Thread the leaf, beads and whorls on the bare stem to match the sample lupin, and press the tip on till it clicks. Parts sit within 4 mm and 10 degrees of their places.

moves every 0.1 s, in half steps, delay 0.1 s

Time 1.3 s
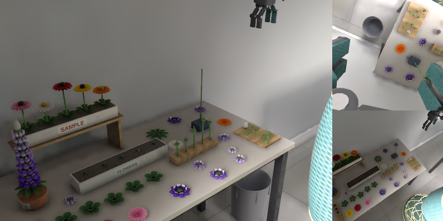C527 R605600645500600500430500429112e633527529

hold
Re514494505
Re534488511
Re547484516
Re544486514
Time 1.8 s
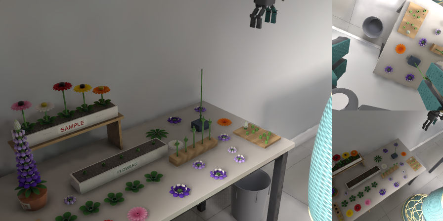C527 R605600645500600500430500429112e639525531

hold
hold
B500500498
B500500488
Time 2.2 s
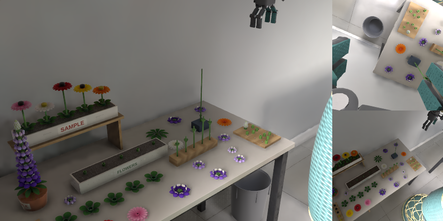C527 R605600645500600500430500429112e642524532

B500500471
R504498501 B500500455
B500500444
R503500499 B500500440
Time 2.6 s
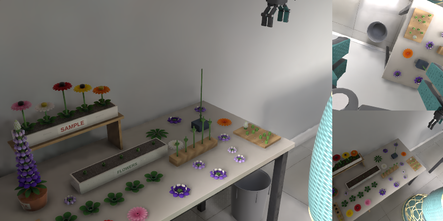C527 R628600650500600500422500438112e650524533

R501500498 B500500444
B500500455
B500500471
R496500499
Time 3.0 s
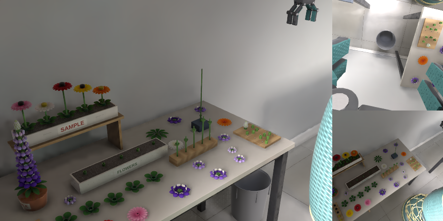C527 R653600653499600500414499449112e659524534

R493500500
hold
R498498499
hold
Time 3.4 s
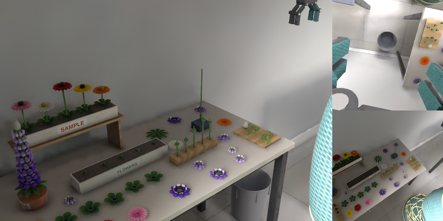C527 R653600653500600500414500449112e659524534

hold
hold
hold
R497504501
R492510504499500502500
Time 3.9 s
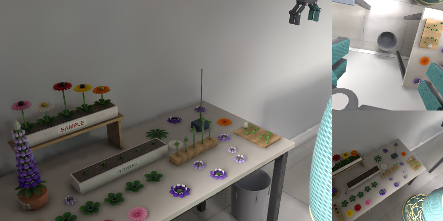C527 R653601653500600500414500449112e659524534

R485520507499500504500
R480532511498500506500e511500520
R474542513500502507500e512502528
R464552517499502509500e513504534
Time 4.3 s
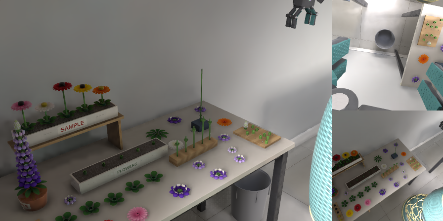C527 R648607655496600499414496450112e660525538

R457560516496502512500e514506539
R453568516497504515500e518506544
R448576515496506517500e521508551
R439580514495506518500e523510555
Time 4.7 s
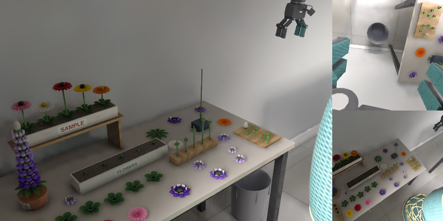C527 R638622658486599496413486453112e663526548

R432586511495508518500e527512560
R428590506494510520500e529516564
R425592499493512524500e533520569
R422592497492516526500e536522571
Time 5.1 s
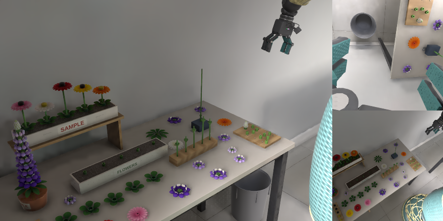C527 R622641660471595493413471460112e668530562

R419590490490518525500e538526575
R417586486488520524500e541532577
R416582481486524524500e545536580
R417578476485526526500e548542582
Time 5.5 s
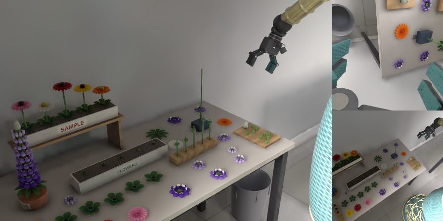C527 R604660657454588490415453477112e675537579

R419570473483528525500e551546581
R424564469480530525500e553550581
R427554469478534524500e555554579
R433548471478536521500e559560577
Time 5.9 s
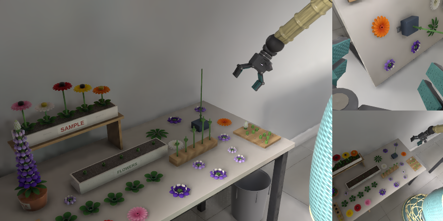C527 R588675651437577490422437503112e685547596

R440540471476536520500e561564574
R447532471473536518500e563568570
R453524473471538517500e565572567
R462520474470538516500e566574563
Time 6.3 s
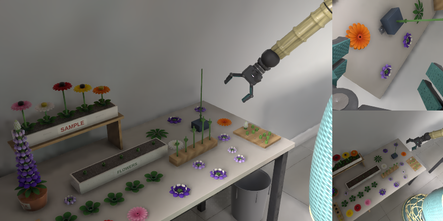C527 R576682645426567494436432536112e696561610

R472514478471538514500e567574558
R481510482470538511500e568576552
R489506485470538508500e566576546
R496504488469538506500
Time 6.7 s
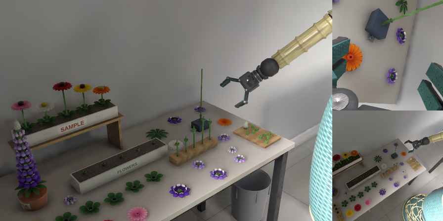C527 R571685641421561502456440567112e709576621

R504500491471536504500e567576534
R510500492471534504500e566574528
R516498494471532504500e562570523
R522498496472530502500e559566517
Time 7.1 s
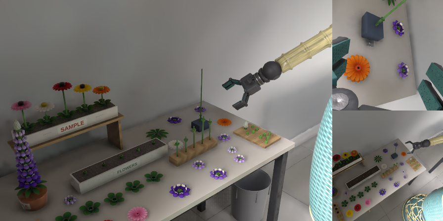C527 R573685639421560510478457587112e723591627

R527498497474528499500e557562513
R529500496476526500500e555558509
R531498497477526498500e550552505
R533498498478524497500e548548501
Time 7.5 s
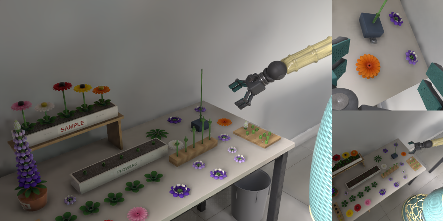C527 R579685639424563514497475597112e735604630

R534498497480522498500e544544499
R533498498482520497500e541540497
R531498497482518497500e537536496
R529500496485514497500e532532496
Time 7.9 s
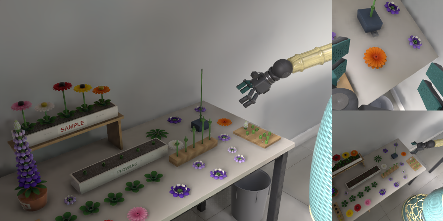C527 R587684639427567516512489599112e744613629

R527498499487512498500e531526494
R526498498490512498500e526522494
R521498498491510496500e521516495
R515498496492508497500e517516497
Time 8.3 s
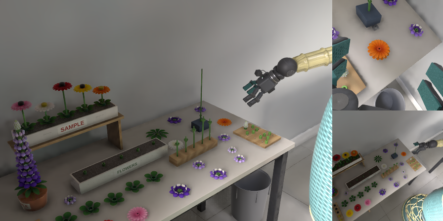C527 R593684638430570517521497598112e750618628

R511500498494506498500
R507500500
R503500499
hold
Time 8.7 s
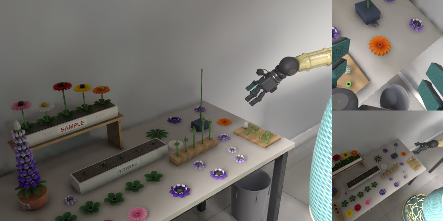C527 R595684638431571517523500597112e752619627

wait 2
R492496494
R479494488500500500460
R458490476500500500460
R442486465500500500460
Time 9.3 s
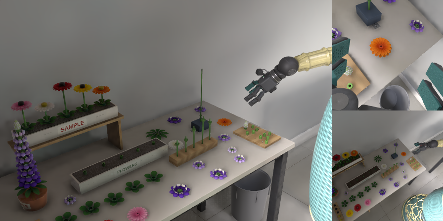C527 R592683636431571517523500597103e747617629

R424482455500500500464e421482526
R413480447
R409482445
R409482445
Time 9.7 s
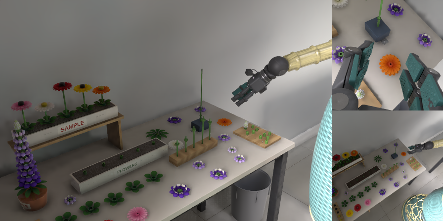C527 R575679626431571517523500597056e727612634

R411484446
R409486449e396486513
R409494456e394494509
R406504467e396500506
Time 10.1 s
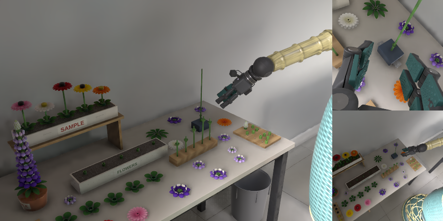C527 R555676615432571517524500597056e704608637

R404518480e397510504
R404530492e398518503
R403536499e402524500
R402538500e405528497
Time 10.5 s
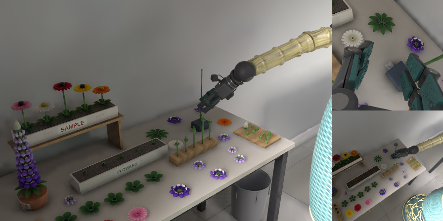C527 R534681611432571517523500597056e681611637

R401540502e402532493
R401542502
R403540503
R406540503
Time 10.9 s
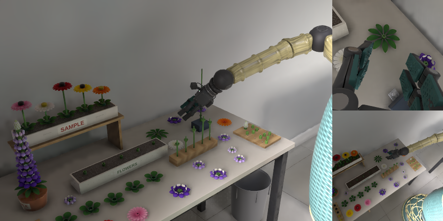C527 R512690611432571516523500597056e660618634

R416540502
R430542503
R453540504
R473536503
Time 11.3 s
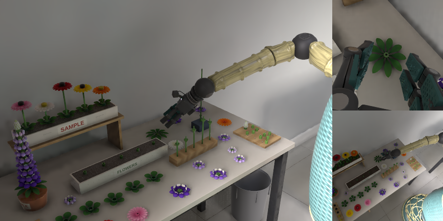C527 R495699611432571516523500597056e645624630

R491526503
R499518502
hold
R502502501
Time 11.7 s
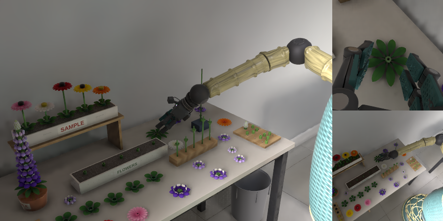C527 R493704612431571517523500597056e643627630

hold
hold
R499504502
R501510503500502500500
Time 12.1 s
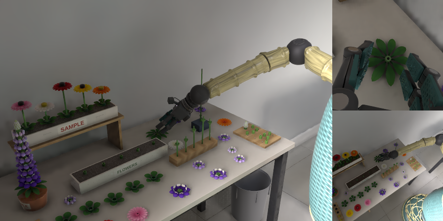C527 R493704612431571517523500597056e643628630

R501518503
R502522504
R502524504500502500500
R501522503
